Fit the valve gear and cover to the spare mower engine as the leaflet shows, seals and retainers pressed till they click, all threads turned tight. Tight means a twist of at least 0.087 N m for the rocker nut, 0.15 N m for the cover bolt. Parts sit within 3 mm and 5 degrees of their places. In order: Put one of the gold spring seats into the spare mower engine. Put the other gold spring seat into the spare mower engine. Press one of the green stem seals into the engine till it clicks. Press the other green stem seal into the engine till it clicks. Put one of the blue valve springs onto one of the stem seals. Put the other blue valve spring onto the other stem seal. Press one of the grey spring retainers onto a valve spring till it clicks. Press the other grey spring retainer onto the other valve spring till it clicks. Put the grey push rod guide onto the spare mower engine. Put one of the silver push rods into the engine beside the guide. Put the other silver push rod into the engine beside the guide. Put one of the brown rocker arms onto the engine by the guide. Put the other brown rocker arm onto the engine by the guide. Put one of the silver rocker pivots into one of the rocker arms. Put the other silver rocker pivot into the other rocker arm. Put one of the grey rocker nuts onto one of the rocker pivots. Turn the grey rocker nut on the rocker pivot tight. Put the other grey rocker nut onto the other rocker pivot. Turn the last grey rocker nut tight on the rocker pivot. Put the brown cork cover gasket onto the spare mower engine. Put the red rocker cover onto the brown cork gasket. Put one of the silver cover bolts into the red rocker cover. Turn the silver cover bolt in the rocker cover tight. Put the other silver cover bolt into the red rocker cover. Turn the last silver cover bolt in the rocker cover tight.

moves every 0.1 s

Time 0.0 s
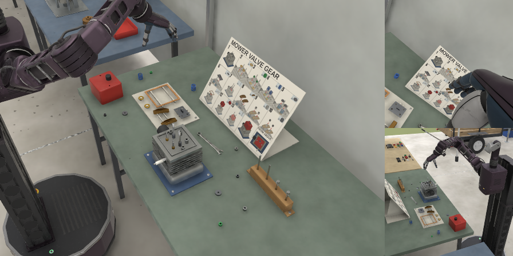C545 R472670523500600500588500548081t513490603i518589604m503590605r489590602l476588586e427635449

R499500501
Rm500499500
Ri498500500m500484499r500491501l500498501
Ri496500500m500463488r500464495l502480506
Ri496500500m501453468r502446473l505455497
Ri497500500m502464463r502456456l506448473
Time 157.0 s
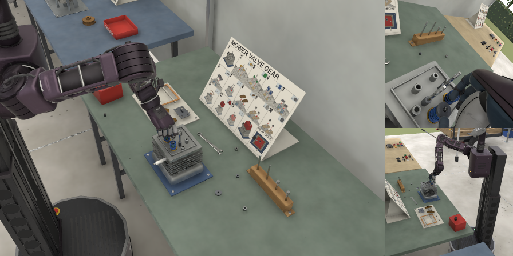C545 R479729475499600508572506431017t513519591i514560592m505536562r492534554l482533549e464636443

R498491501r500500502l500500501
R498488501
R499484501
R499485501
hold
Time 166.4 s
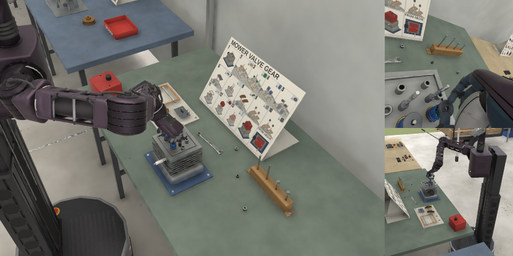C545 R485729466493600504593508464010t514524590i515553591m505538553r491536547l481535543e463650413

R499505500e501496505
R499503500e501495505
R499502501e501495505
R499502501e501495505
hold
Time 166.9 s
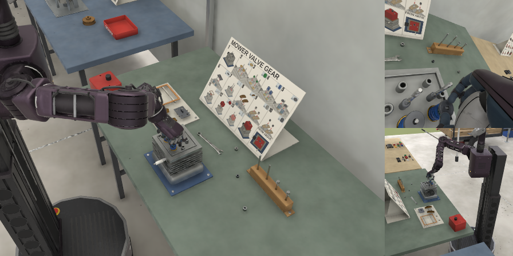C545 R485730466493600504593508464010t514524590i515553591m505538553r491536547l481535543e463648415

hold
hold
hold
R499500500
R499501500499500499500
R499502500
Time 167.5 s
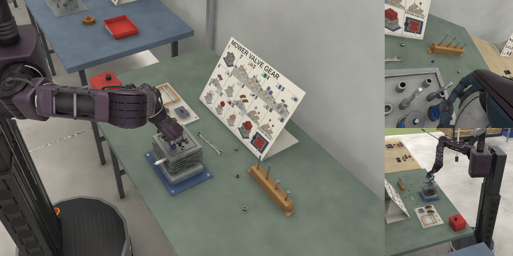C545 R485730466494600504593507464010t515524590i515553591m505538553r491536547l481535543e463648416

R499502500
R499502500
R499502500
hold
hold
Rt500506497i501493497l500500501
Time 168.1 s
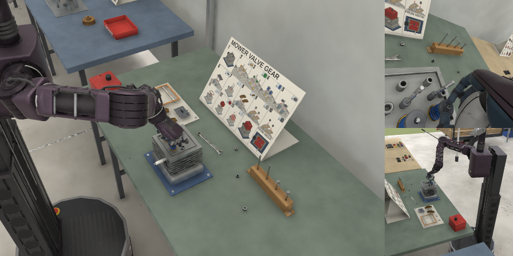C545 R485731466494600504593507464010t515524590i515553591m505538553r491536547l481535543e463649416

Rt501514493i503486493m500500501r500500501l501500501
R499503500t502521488i504480487
R499505501t502522487i503479486
R499508501t503523487i500479486r500501499
R499511501i503478486m500500499l500500499
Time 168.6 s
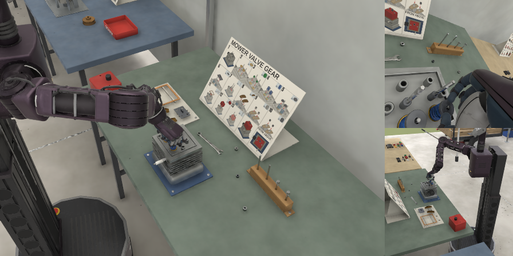C545 R485731466494600504593507464009t513524590i516553591m505538554r491535548l482535543e464649416

R499512500
R499513500t504522488
R499513499
hold
R499513499
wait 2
R499507499t504520490i504478488
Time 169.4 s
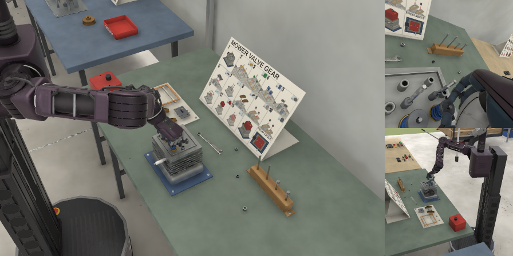C545 R485732466495600504593506464009t513524589i515554591m505538553r491536547l482535543e464650416

R499501499t504519491i504479489
R499498499i503480489
R499496499t503518491i503481489
R499496500
hold
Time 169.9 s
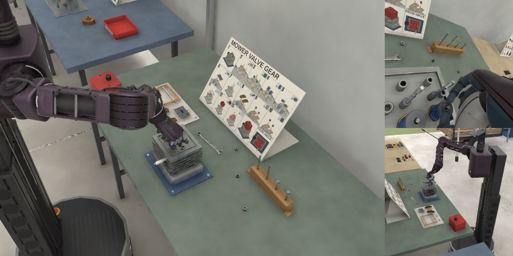C545 R485731466493600503593508464009t514524591i516553592m505538553r491536547l482535543e463649415

Ri502483489
Rt502518490
hold
Rt501510495i501491495
Rt501500500i501500500
Rt500498500i500502500
Rt499495500i500505500
Rt499494500i499508500m500499502r500500501l500500501
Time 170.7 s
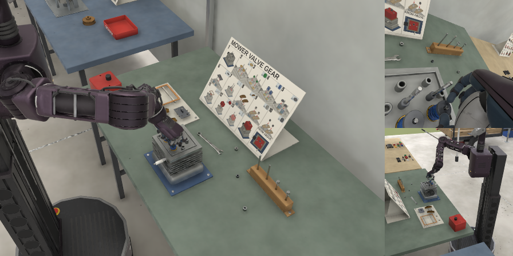C545 R485731465494600503593507464012t514522591i516555593m505538553r491536547l482535543e463649415

Rt500497499i499506499m500499506r500500503l500498504
Ri498503499m500498506r500499504l500499503
Rm500499506r500497504l501498503
R499498501m500500504r500498505l501499504
R499496501m500501503
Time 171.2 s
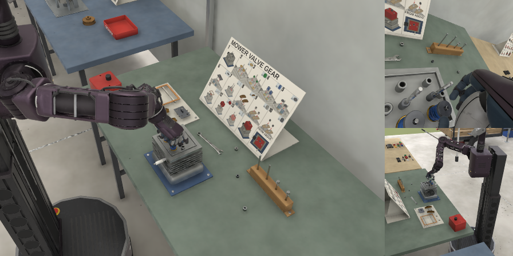C545 R485731465494600503593507464017t514519590i514560592m505536561r491534552l482533547e463649415

R499493501
R498491500r500500502e498491499
R498487500r500500501l500500501
R499484501
R499485501
